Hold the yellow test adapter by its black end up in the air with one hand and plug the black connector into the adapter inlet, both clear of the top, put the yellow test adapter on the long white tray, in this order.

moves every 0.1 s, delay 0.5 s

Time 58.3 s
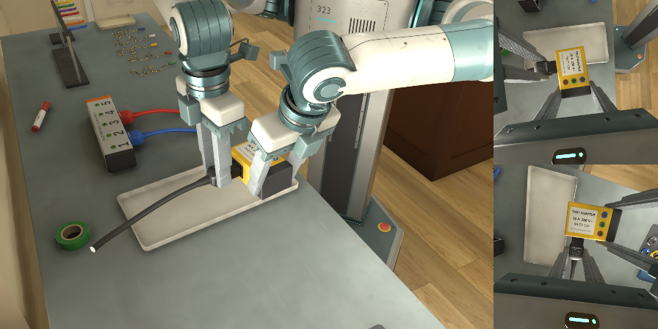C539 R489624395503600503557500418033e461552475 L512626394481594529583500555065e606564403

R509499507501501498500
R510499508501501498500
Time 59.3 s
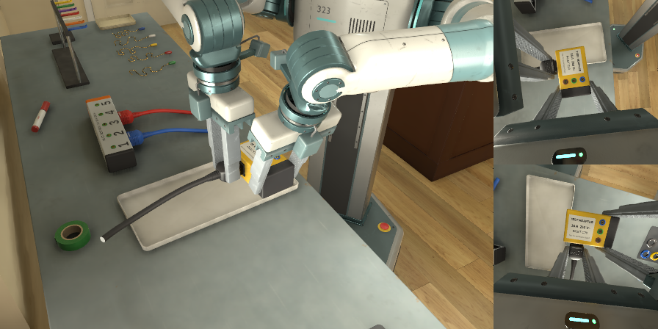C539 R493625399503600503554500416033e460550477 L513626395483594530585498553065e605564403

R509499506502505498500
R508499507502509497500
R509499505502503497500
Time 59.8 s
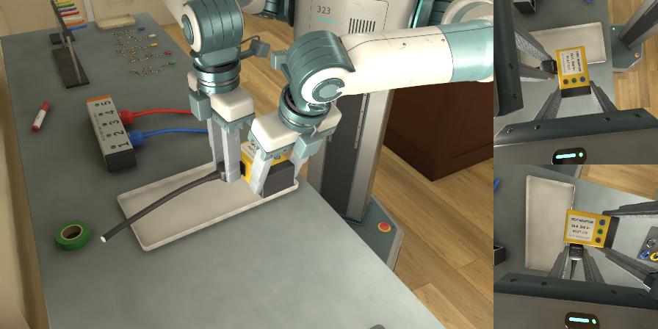C539 R493625399504600503555500417033e460550477 L513626395483594530585498553065e605564403

R509499506501506498500
R510499505501500498500
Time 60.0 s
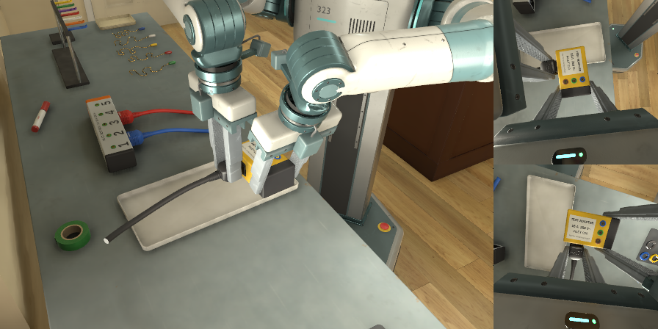C539 R494625399504600503553501415033e460550477 L513626395483594530585498552065e605565403

R510498504501494498500
R510499505501500498500
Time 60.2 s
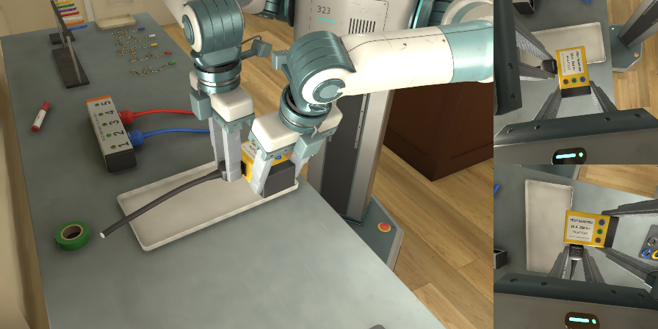C539 R494625399505600503551501414033e460550477 L513626395483594531585498552065e605565403

R510499506501505497500
R510499505501499497500
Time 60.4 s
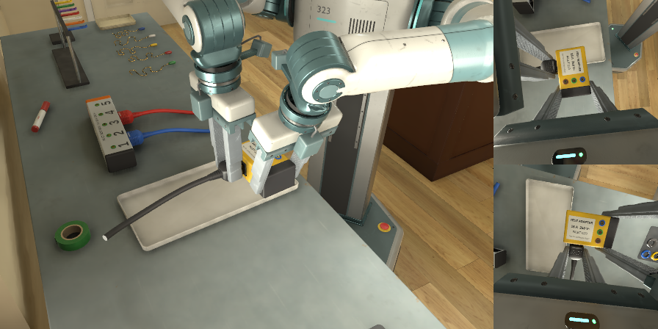C539 R494625399505600503550500414033e460550477 L514626395484594531586498552065e605565403

R510498504501494497500
R510498505502501498500
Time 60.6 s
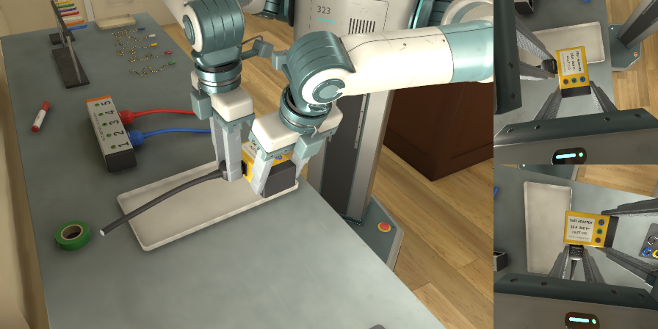C539 R494625400505600503549500413033e460550477 L514626395484594531586498552065e605565403

R510499506502505498500
R511499505501499498500
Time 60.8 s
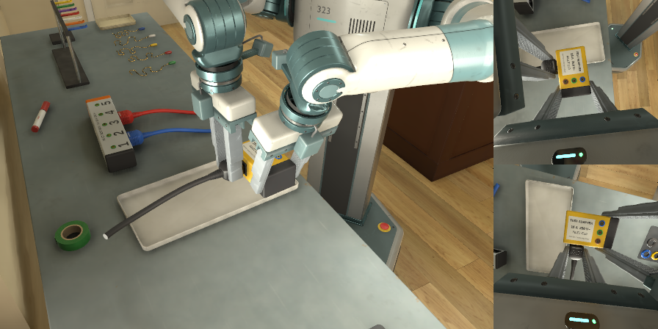C539 R494625400504600503550500414033e460550477 L514626395484594531586498551065e605565403

R511499503501494497500
R510498505501500497500
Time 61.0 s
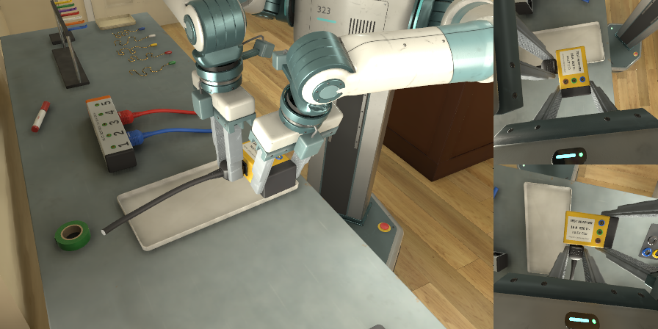C539 R494625400505600503550500413033e460551477 L514626395484594531586498551065e605565403

R510499506501505497500
R511498505501499498500
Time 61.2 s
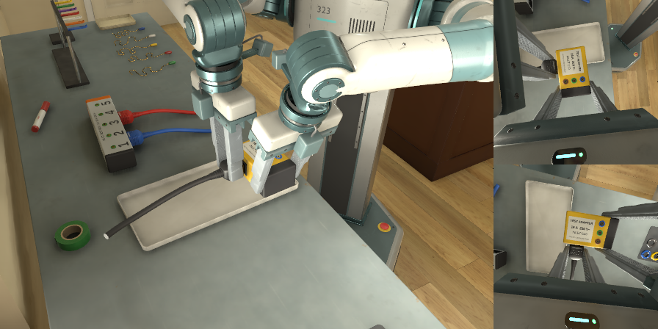C539 R494625400505600503550501413033e460551477 L514626395484594531586498551065e605565403

R511498504501494498500
R511498505501500497500
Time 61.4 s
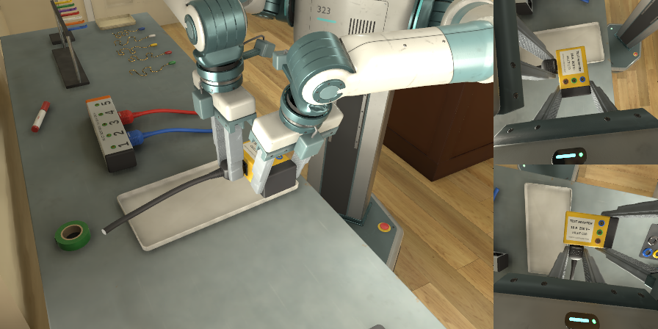C539 R495625400504600503550501413033e460551477 L514626395484594531586498551065e605565403

R510499505502505497500
R511499504501499497500
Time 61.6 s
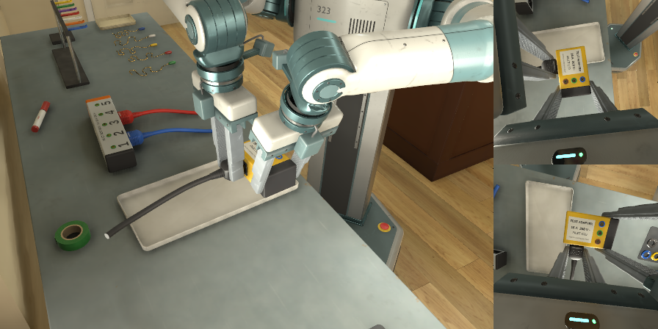C539 R495625400505600503550500413033e459551477 L514626395484594531586498551065e605565403

R511499503501494497500
R511499505501500498500
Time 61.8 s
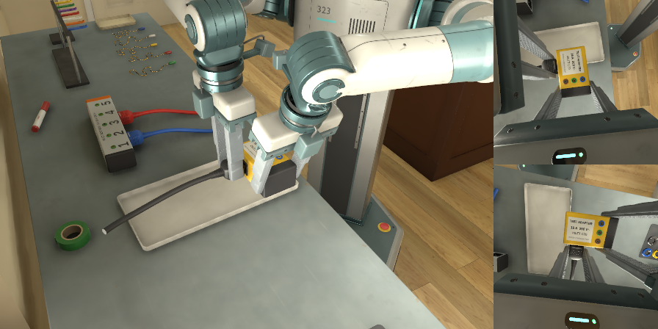C539 R495625400504600503550500413033e460551477 L514626395484594531586498551065e605565403

R510498506501505498500
R511498505501499498500
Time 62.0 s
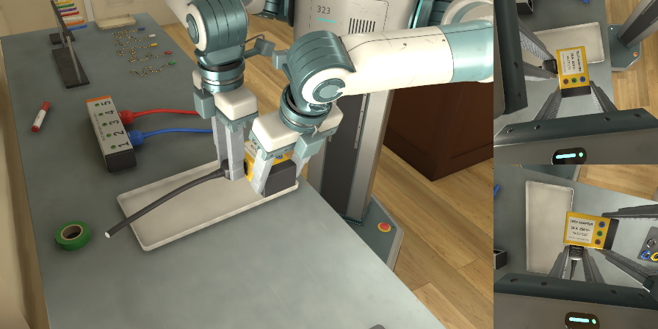C539 R495625400504600503550500413033e459551477 L514626395484594531586498551065e605565403

R511498504501494497500
R510499505501500497500
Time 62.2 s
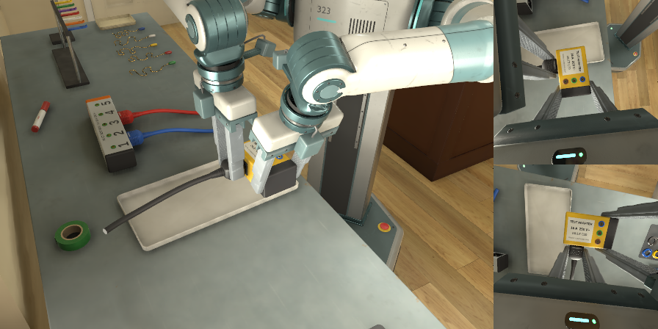C539 R495625400505600503550500413033e459551477 L514626395484594531586498551065e605565403

R510499506502505497500
R511499505502499497500
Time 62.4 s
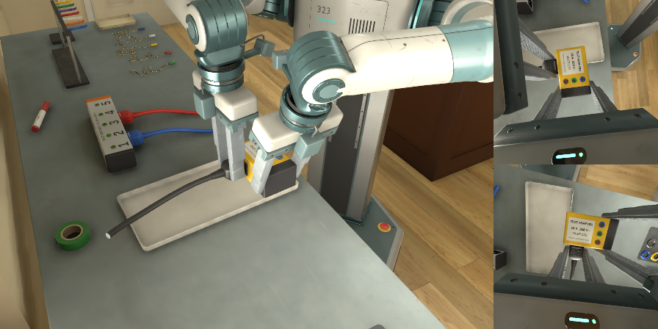C539 R495625400504600503550501414033e459551477 L514626395484594531586498551065e605565403

R511498504501494497500
R511499505501500497500
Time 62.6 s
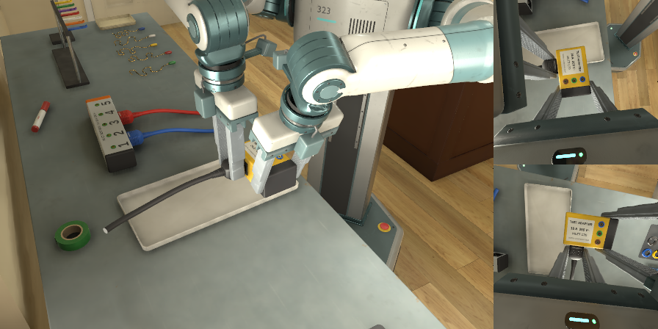C539 R495625400504600503550501413033e459551477 L514626395484594531586498551065e606565403

R510499506501507498500
R510499506501504498500
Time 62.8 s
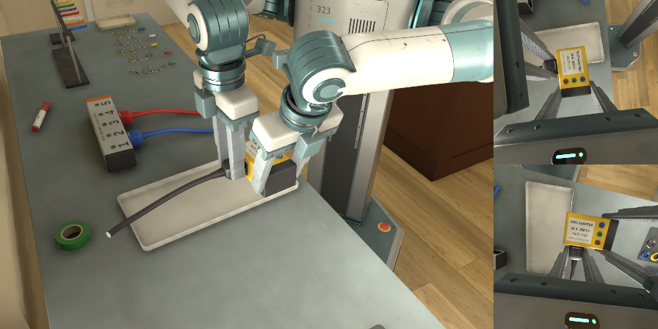C539 R495625400504600503550500414033e459551477 L514626395484594531586498551065e605565403

R510498504501499497500
R511499503501496497500
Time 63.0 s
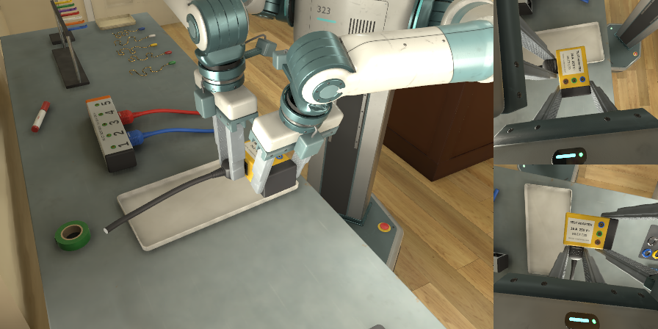C539 R495625400505600503550501413033e459552477 L514626395484594531586498551065e605565403

R511499504
hold
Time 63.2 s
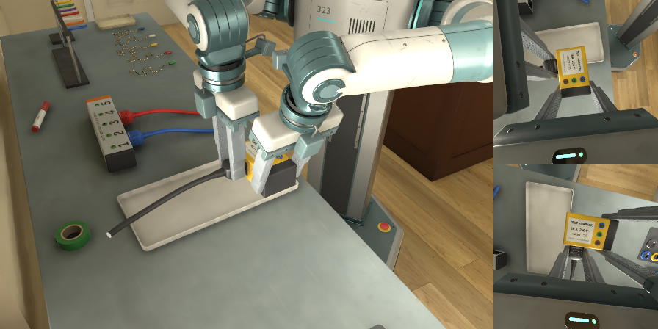C539 R495625400505600503550500413033e459551477 L514626395484594531586498551065e605565403

hold
R500498499501497499500
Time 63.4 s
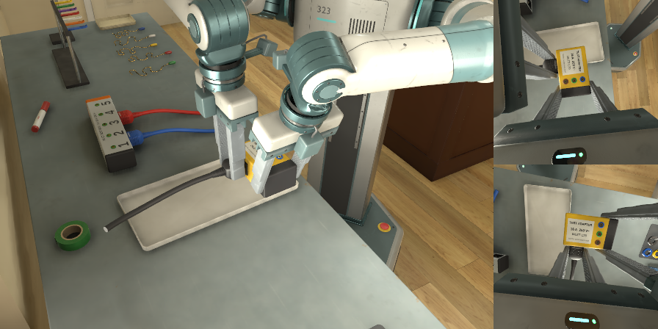C539 R495625401504600503547500412033e459551477 L514626395484594531586498551065e605565403

R498498496500495499500
R495499494500493500500
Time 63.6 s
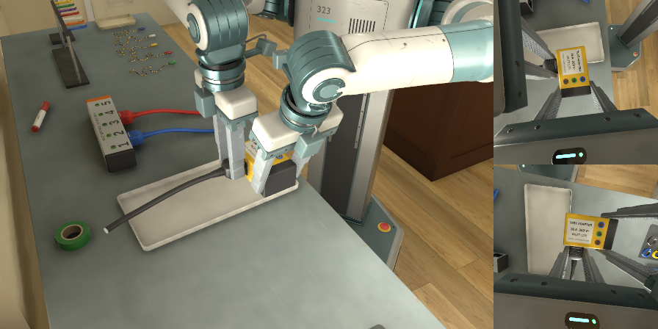C539 R495625400505600503549500413033e459552477 L514626395484594531586498551065e605565403

R494499494499494501500
R495499496
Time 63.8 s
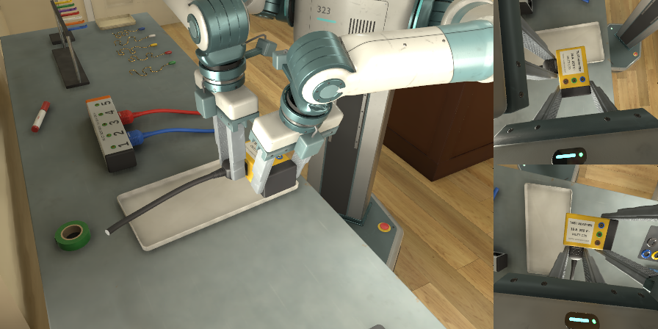C539 R495625400504600503550500413033e459552477 L514626395484594531586498551065e605565403

hold
hold
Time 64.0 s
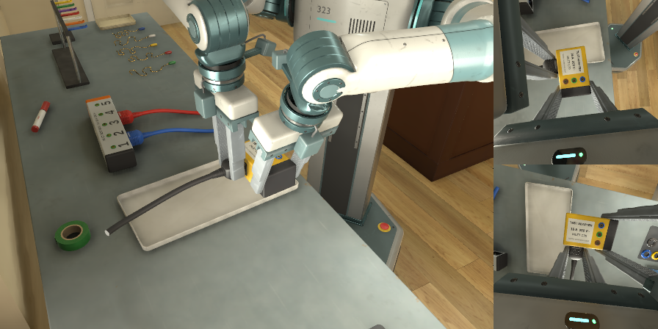C539 R495624400504600503552500414033e459552477 L513626395483594530585498553065e605564403

R498499500500499500500
hold
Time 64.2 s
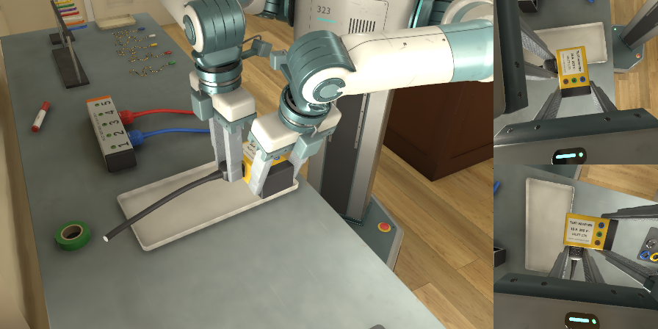C539 R494625398504600503555500416033e459553476 L512626394482594529583499555065e606564403

hold
hold
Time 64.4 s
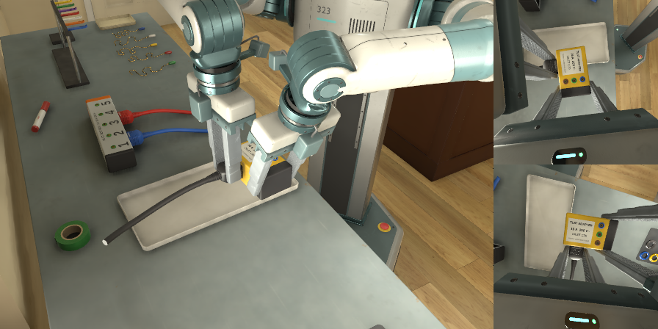C539 R493625398504600503556500417033e459553476 L512626394481594529582500557065e606564403

R500499502500500500500
hold
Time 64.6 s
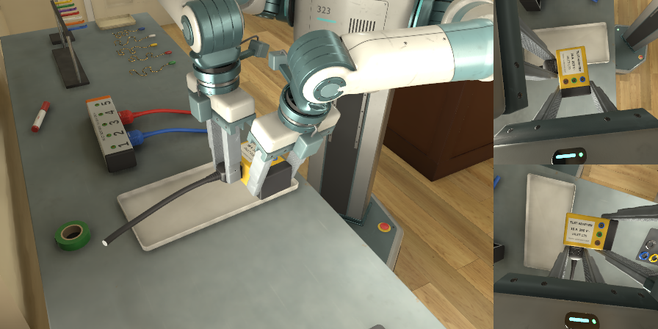C539 R493625398504600503556500417033e459553476 L512626394481594528582500557065e606564403

hold
R500499501
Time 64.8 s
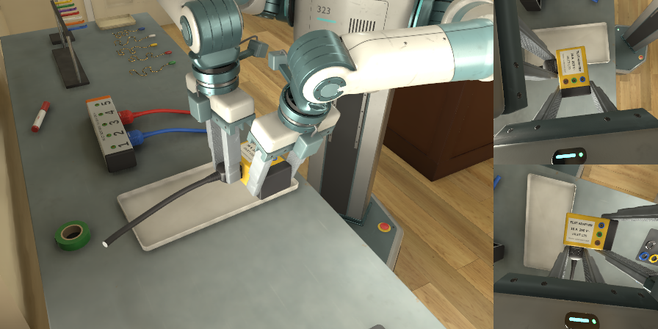C539 R493625398504600503556500417033e459553476 L512626394481594529582500557065e606564403

R500499501500500500500
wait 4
R500499501500500500510
hold
hold
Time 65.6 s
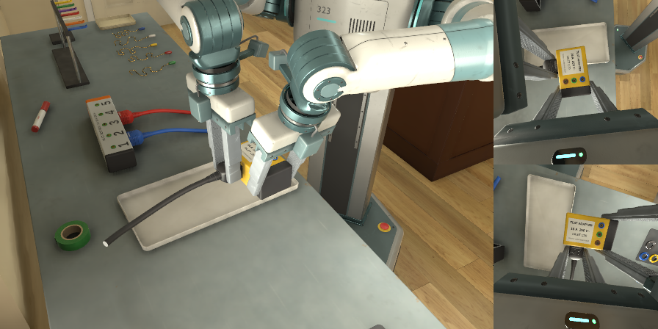C539 R493625398504600503556500417033e459553476 L512626394481594529582499557065e606564403

hold
R500496501
R498490500499500501500
R497479500 L500498502
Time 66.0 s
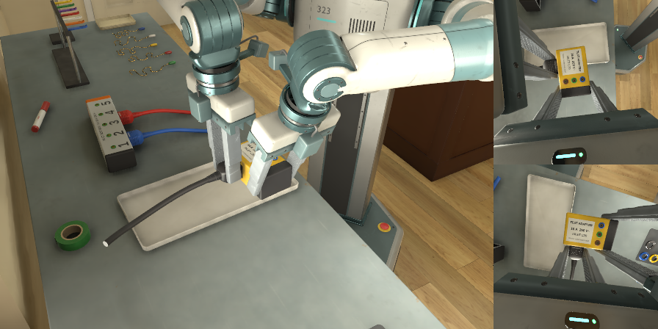C539 R493624398504600503556500417043e459553476 L512626394481594529583499556065e606564403

R496467500 L500499503
R491459503 L500502511500501501500
R482459507 L499507522
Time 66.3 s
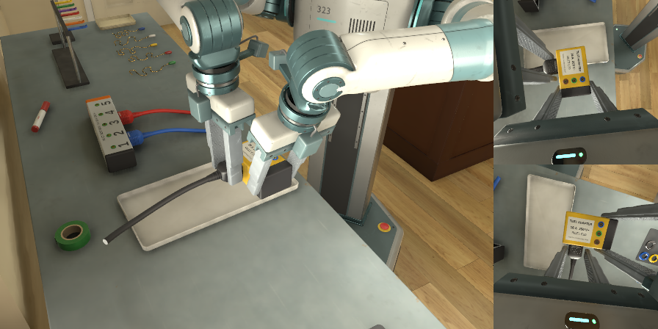C539 R493624398504600503556500417043e460554476 L512626394481594529583499555065e606564403

R469466512 L497513537500502501500
R454475518e481493518 L495519550
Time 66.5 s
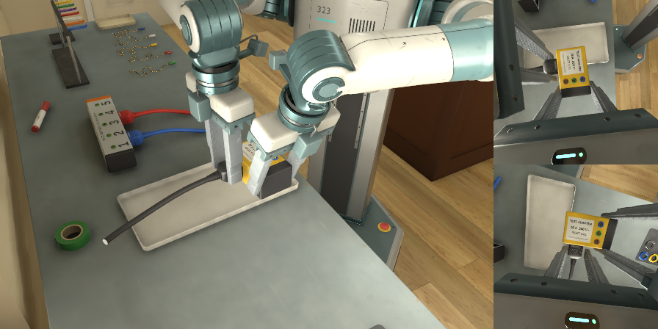C539 R493623398504600503556500417043e460552476 L512626394481594529583499555065e606564403

R443483523e473497523 L495523559501503500500
R438487525e471500525 L495525563501503500500
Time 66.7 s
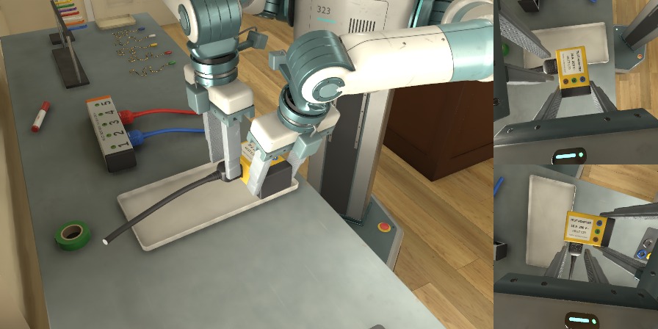C539 R492617397504600503556500417043e461550477 L512626395481594529583499555065e606564403

R442489524e473502523 L495527561501503501500
R451491520 L496530555501503501500
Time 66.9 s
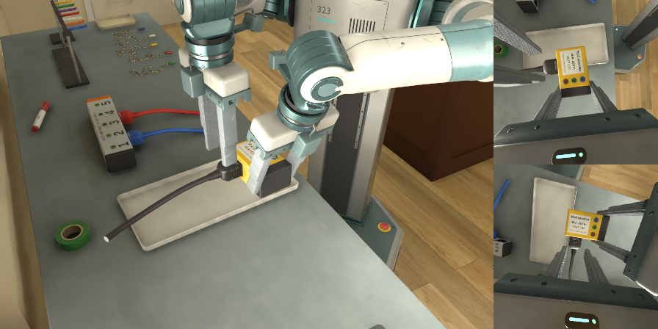C539 R489611398504600502556500417043e460548479 L512628398481594529584500555065e607564402

R465494515 L498533543
R480496509 L499536531e489516497
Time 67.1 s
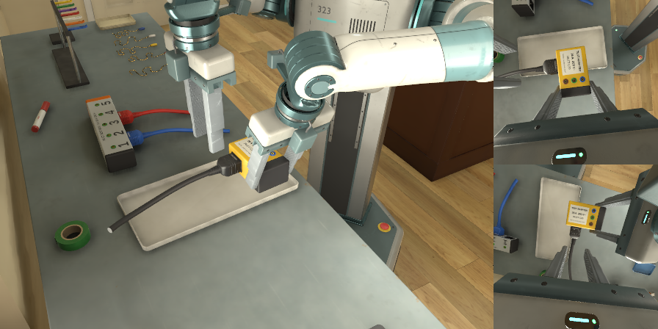C539 R481607401504600502556500417043e455547483 L511631406481594528584500554065e607565402

L500534519e490516497
L500526512
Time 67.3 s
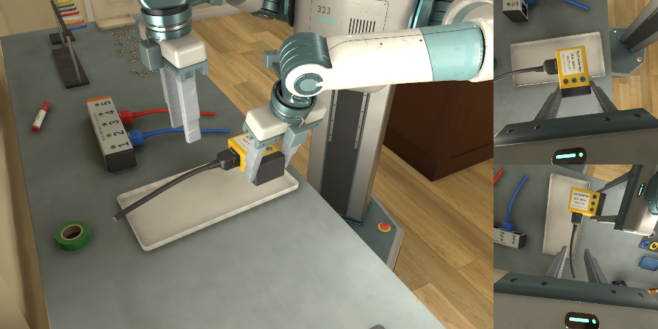C539 R471605405504600502556500417043e450547488 L510636417482594529585500553065e606565402

L501516507
hold
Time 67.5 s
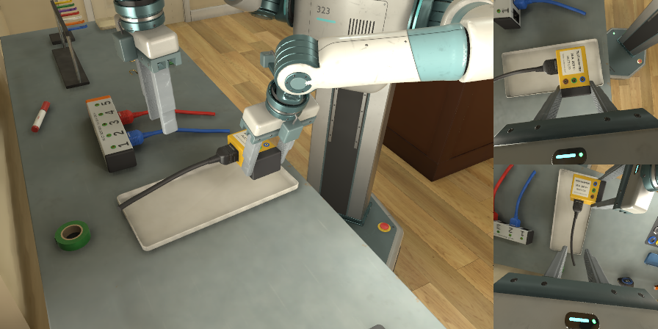C539 R463604408504600502556500417043e446547491 L509641425482594529586500551065e605566402

L501502501
hold
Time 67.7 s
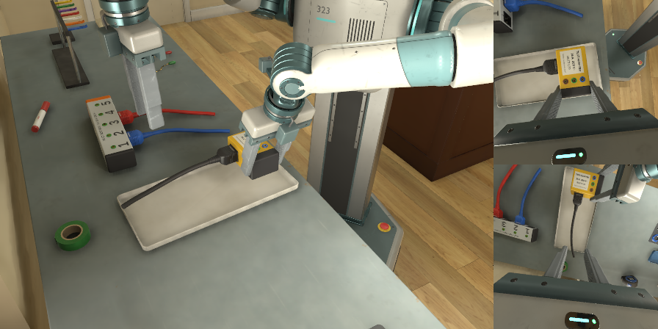C539 R459603409504600502556500417043e445547492 L509648430483594530586500551065e603569402

hold
hold
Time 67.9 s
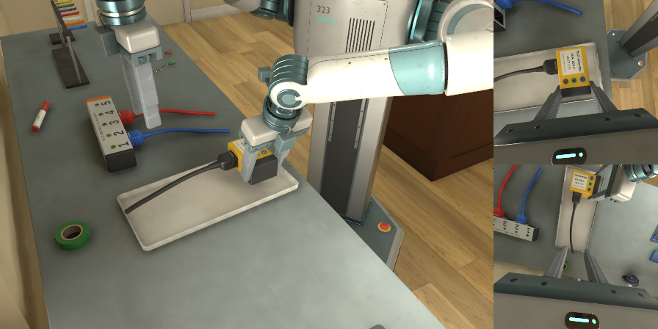C539 R459603409504600503556500417043e445547492 L508652432483594530586500551065e603570401

hold
hold
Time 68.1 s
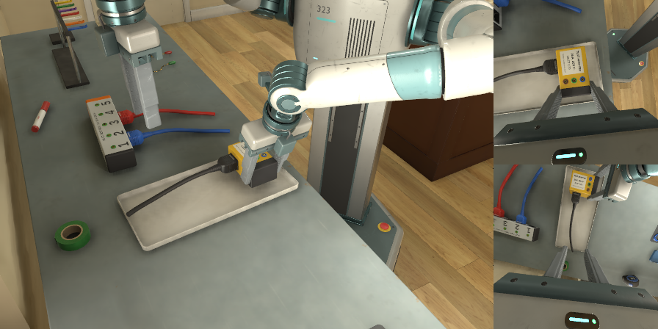C539 R459603409504600503556500417043e445547492 L509654432483594530586500551065e603571401

R502499501
R502499500
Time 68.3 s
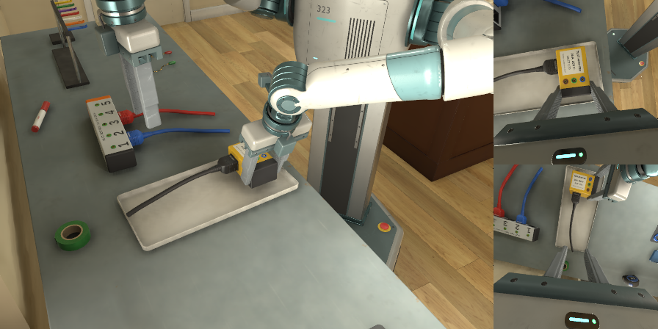C539 R459603409504600503556500417043e445547492 L509654432483594530586500551065e603571401

hold
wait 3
L500503501
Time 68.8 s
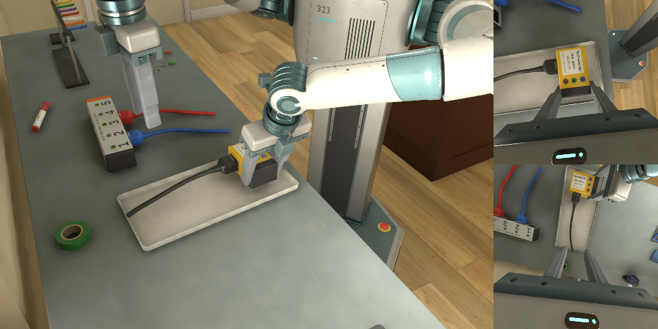C539 R459603409504600503556500417043e446547492 L509654432483594530586500551065e603571401

L501508501
L501511501
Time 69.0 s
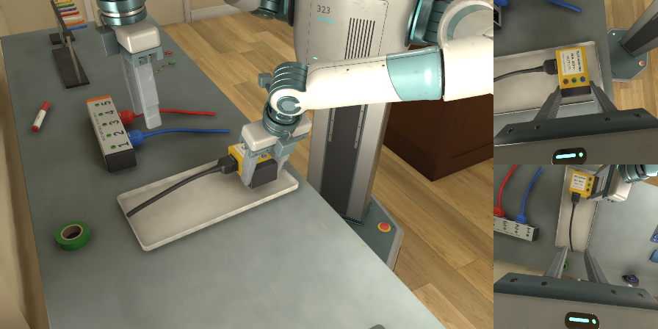C539 R459603409504600503556500417043e446547492 L509654432483594530586500551065e603571401

L501510501
L501507501
L501505501
hold
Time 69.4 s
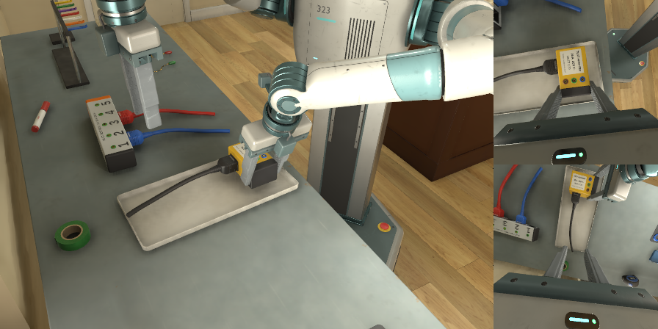C539 R459603409504600503556500417043e446547492 L509654432483594530586500551065e602572401

hold
hold
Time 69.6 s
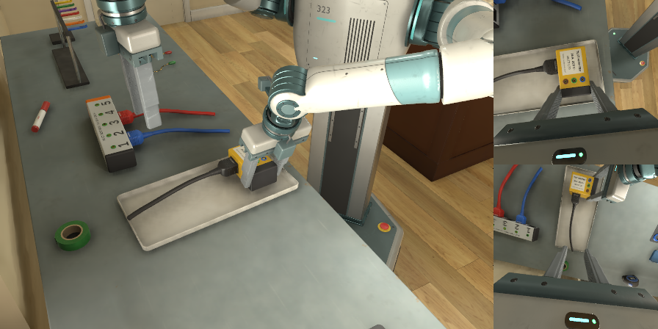C539 R459603409504600503556500417043e446547492 L509656432483594530586500551065e602573401

L501499500
hold
